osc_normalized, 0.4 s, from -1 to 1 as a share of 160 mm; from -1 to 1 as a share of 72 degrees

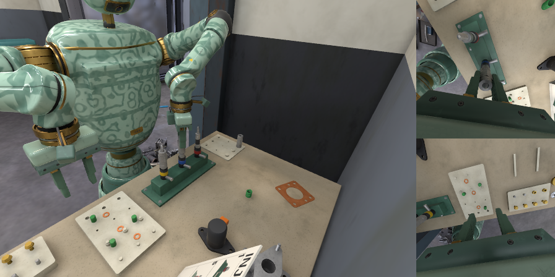R 429 -320 207, 0 0 -100, 1 -100 0, 45. L 418 7 162, 1 0 -100, 82 -57 1, 25. Base. Camera 843 -406 543, -52 68 -52, 77 63 6

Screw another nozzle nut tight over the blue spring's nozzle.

[0.000, 0.000, 0.000, 0.000, 0.000, 0.000, 0.18, 0.000, -0.001, -0.046, 0.000, 0.000, 0.000, 0.64, 0.000, 0.000, 0.000]
